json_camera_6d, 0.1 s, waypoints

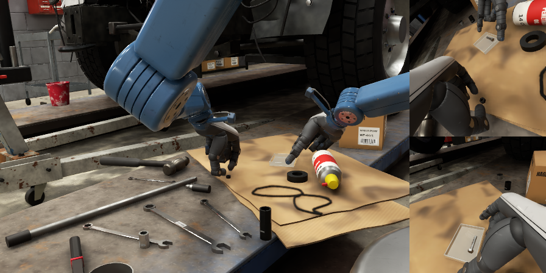R 292 51 1320, -56 73 40, 33 -25 91, 91, tips 22 -10 176, 21 143 178, 9 62 106, -14 57 94, -30 55 85. L 65 111 1213, 7 96 26, -51 26 -82, 14, tips 24 -41 155, 25 -92 156, 9 -62 105, -14 -57 94, -31 -56 85. Camera 426, -5 -97 -24
{"right": {"position": [0.292, 0.051, 1.320], "rotation": [-0.760, -0.643, 0.100, 0.329, -0.247, 0.911], "gripper": 0.091, "thumb": [0.022, -0.010, 0.176], "index": [0.021, 0.143, 0.178], "middle": [0.009, 0.062, 0.106], "ring": [-0.014, 0.057, 0.094], "little": [-0.030, 0.055, 0.085]}, "left": {"position": [0.065, 0.111, 1.213], "rotation": [0.856, 0.077, -0.511, -0.512, 0.256, -0.820], "gripper": 0.014, "thumb": [0.024, -0.041, 0.155], "index": [0.025, -0.092, 0.156], "middle": [0.009, -0.062, 0.105], "ring": [-0.014, -0.057, 0.094], "little": [-0.031, -0.056, 0.085]}}

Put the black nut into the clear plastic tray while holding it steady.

{"right": {"position": [0.293, 0.050, 1.320], "rotation": [-0.760, -0.641, 0.106, 0.335, -0.247, 0.909], "gripper": 0.092, "thumb": [0.022, -0.011, 0.177], "index": [0.021, 0.143, 0.178], "middle": [0.008, 0.061, 0.106], "ring": [-0.014, 0.057, 0.094], "little": [-0.030, 0.054, 0.086]}, "left": {"position": [0.065, 0.110, 1.213], "rotation": [0.856, 0.077, -0.511, -0.512, 0.256, -0.820], "gripper": 0.014, "thumb": [0.024, -0.040, 0.154], "index": [0.024, -0.092, 0.156], "middle": [0.009, -0.062, 0.105], "ring": [-0.015, -0.057, 0.094], "little": [-0.030, -0.056, 0.085]}}
